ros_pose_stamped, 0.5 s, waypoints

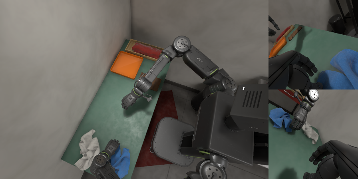R 503 5 952, 5 7 -100, 56 83 9, 26, tips 13 20 104, 18 59 105, 3 59 106, -10 59 102, -23 61 92. L 495 268 845, 0 0 -100, 17 99 0, 23, tips 13 -21 105, 18 -57 105, 4 -57 105, -10 -58 102, -23 -59 92. Base. Camera 383 213 1783, 15 -36 -92, -93 -36 -1
right_pose: {position: {x: 0.5031, y: 0.0052, z: 0.9525}, orientation: {x: 0.293, y: 0.955, z: 0.041, w: 0.013}}
right_gripper: {position: 0.0264}
right_thumb: {thumb_x: 0.0129, thumb_y: 0.0201, thumb_z: 0.1039}
right_index: {index_x: 0.0175, index_y: 0.0587, index_z: 0.1051}
right_middle: {middle_x: 0.0035, middle_y: 0.0594, middle_z: 0.1057}
right_ring: {ring_x: -0.0104, ring_y: 0.0591, ring_z: 0.1024}
right_little: {little_x: -0.0231, little_y: 0.0606, little_z: 0.0921}
left_pose: {position: {x: 0.4953, y: 0.2678, z: 0.8454}, orientation: {x: -0.087, y: -0.996, z: -0.002, w: 0.001}}
left_gripper: {position: 0.0231}
left_thumb: {thumb_x: 0.0126, thumb_y: -0.0213, thumb_z: 0.1047}
left_index: {index_x: 0.0177, index_y: -0.0572, index_z: 0.1050}
left_middle: {middle_x: 0.0036, middle_y: -0.0568, middle_z: 0.1050}
left_ring: {ring_x: -0.0103, ring_y: -0.0579, ring_z: 0.1024}
left_little: {little_x: -0.0234, little_y: -0.0591, little_z: 0.0922}
base: {forward: 0.0000, left: 0.0000, turn_left: 0.000}

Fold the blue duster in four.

right_pose: {position: {x: 0.5038, y: 0.0051, z: 0.9517}, orientation: {x: 0.293, y: 0.955, z: 0.041, w: 0.013}}
right_gripper: {position: 0.0266}
right_thumb: {thumb_x: 0.0131, thumb_y: 0.0199, thumb_z: 0.1040}
right_index: {index_x: 0.0175, index_y: 0.0586, index_z: 0.1051}
right_middle: {middle_x: 0.0035, middle_y: 0.0593, middle_z: 0.1058}
right_ring: {ring_x: -0.0104, ring_y: 0.0590, ring_z: 0.1025}
right_little: {little_x: -0.0232, little_y: 0.0606, little_z: 0.0921}
left_pose: {position: {x: 0.4952, y: 0.2681, z: 0.8391}, orientation: {x: -0.086, y: -0.996, z: -0.002, w: 0.001}}
left_gripper: {position: 0.0230}
left_thumb: {thumb_x: 0.0127, thumb_y: -0.0212, thumb_z: 0.1048}
left_index: {index_x: 0.0177, index_y: -0.0575, index_z: 0.1051}
left_little: {little_x: -0.0233, little_y: -0.0590, little_z: 0.0922}
base: {forward: 0.0001, left: -0.0001, turn_left: 0.000}
